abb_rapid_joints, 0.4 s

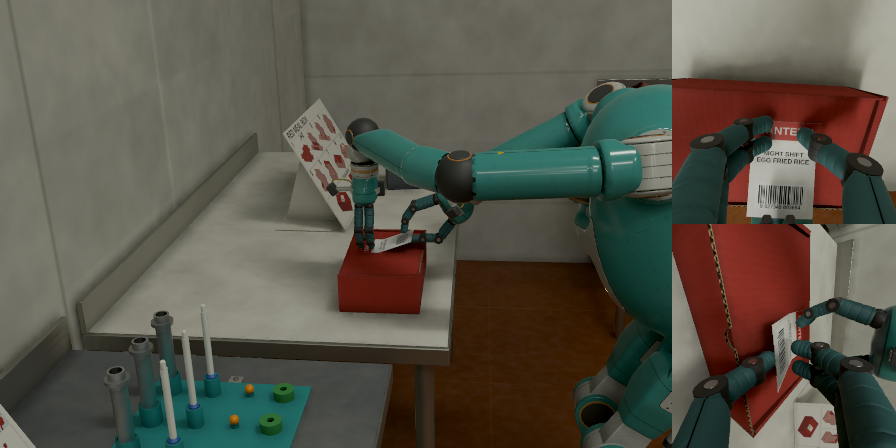R joints 79 22 -61 118 8 -111 81, 504 35 921, 81 1 -58, 58 0 81, 15, tips 0 -17 146, 12 15 146, -12 15 147. L joints 104 30 -64 60 -97 95 -38, 602 35 902, 0 0 -100, 1 -100 0, 24, tips 0 22 145, 12 -19 146, -12 -20 146. Torso joints 424. Base. Camera 360 1636 1548, 18 -92 -35, -98 -17 -5
T_ROB_R: MoveAbsJ [79.4,21.6,-60.5,118.1,7.8,-111.3,80.6], vmax, fine, tool0;
T_ROB_R: g_MoveTo 14.7;
T_ROB_R: Set_thumb [0.0,-16.6,145.9];
T_ROB_R: Set_index [11.5,15.2,146.2];
T_ROB_R: Set_middle [-11.5,15.3,146.7];
T_ROB_L: MoveAbsJ [104.2,29.5,-64.2,59.9,-97.4,95.3,-37.5], vmax, fine, tool0;
T_ROB_L: g_MoveTo 23.8;
T_ROB_L: Set_thumb [0.0,21.6,145.3];
T_ROB_L: Set_index [11.5,-18.9,146.3];
T_ROB_L: Set_middle [-11.5,-19.6,146.4];
Set_torso [423.7];
Set_base [0.0,0.0,0.0];

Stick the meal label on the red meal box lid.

T_ROB_R: MoveAbsJ [79.4,21.4,-60.5,118.7,7.9,-112.0,80.7], vmax, fine, tool0;
T_ROB_R: g_MoveTo 13.5;
T_ROB_R: Set_thumb [0.0,-15.5,145.2];
T_ROB_R: Set_index [11.5,15.3,146.1];
T_ROB_R: Set_middle [-11.5,15.8,146.7];
T_ROB_L: MoveAbsJ [103.8,29.6,-64.4,60.1,-97.5,95.0,-37.6], vmax, fine, tool0;
T_ROB_L: g_MoveTo 26.6;
T_ROB_L: Set_thumb [0.0,21.7,146.3];
T_ROB_L: Set_index [11.5,-24.1,148.3];
T_ROB_L: Set_middle [-11.5,-20.5,146.3];
Set_base [-0.1,0.0,0.0];
